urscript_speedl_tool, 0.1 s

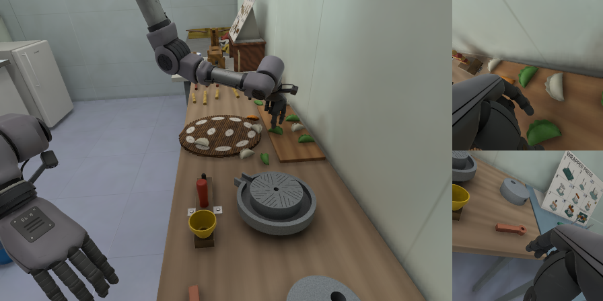R -250 375 241, 0 100 0, 88 0 -47, 96, tips 15 -12 123, 26 105 124, 5 106 125, -16 106 122, -40 102 103. L 167 429 835, -9 99 -11, -45 -14 -88, 27, tips 15 -18 124, 23 -76 125, 5 -44 75, -11 -40 66, -27 -38 60. Base. Camera 483, -2 54 84, 100 4 0

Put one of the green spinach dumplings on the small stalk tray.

speedl(in_tool([0.000, 0.000, 0.000, 0.00, 0.00, 0.00]), a=5) # right
rq_move(0) # right
set_thumb([0.000, 0.000, 0.000]) # right
set_index([0.000, 0.000, 0.000]) # right
set_middle([0.000, 0.000, 0.000]) # right
set_ring([0.000, 0.000, 0.000]) # right
set_little([0.000, 0.000, 0.000]) # right
speedl(in_tool([0.001, -0.009, 0.046, 0.00, 0.00, 0.00]), a=5) # left
rq_move(192) # left
set_thumb([0.000, -0.026, 0.000]) # left
set_index([-0.002, 0.024, 0.001]) # left
set_middle([0.000, 0.000, 0.000]) # left
set_ring([0.000, 0.000, 0.000]) # left
set_little([0.000, 0.000, 0.000]) # left
set_base([0.000, 0.000, 0.00])
